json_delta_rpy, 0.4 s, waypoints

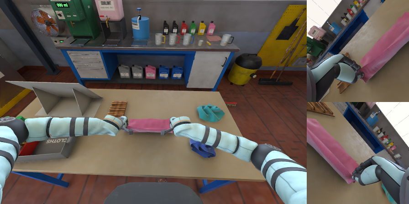R 441 -108 910, 0 0 -100, 100 -1 0, 0, tips 15 38 103, 18 47 106, 6 39 102. L 446 163 910, 0 0 -100, -100 2 0, 0, tips 17 -38 102, 19 -49 106, 6 -42 103. Base. Head 0 45. Camera 86 0 1503, 69 0 -72, 0 -100 0

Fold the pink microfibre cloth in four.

{"right": {"position": {"x": -33.8, "y": -0.6, "z": -16.3}, "rotation": {"roll": -0.1, "pitch": 0.1, "yaw": -0.1}, "thumb": {"thumb_x": 3.3, "thumb_y": 30.7, "thumb_z": -20.2}, "index": {"index_x": -2.3, "index_y": -26.4, "index_z": -14.5}, "middle": {"middle_x": -1.8, "middle_y": -6.0, "middle_z": -3.8}}, "left": {"position": {"x": -34.0, "y": 1.6, "z": -16.5}, "rotation": {"roll": 0.1, "pitch": 0.1, "yaw": 0.0}, "thumb": {"thumb_x": 1.9, "thumb_y": -29.3, "thumb_z": -19.2}, "index": {"index_x": -2.7, "index_y": 28.7, "index_z": -15.3}, "middle": {"middle_x": -1.3, "middle_y": 7.0, "middle_z": -4.1}}, "base": {"forward": -0.1, "left": -0.1, "turn_left": 0.0}}
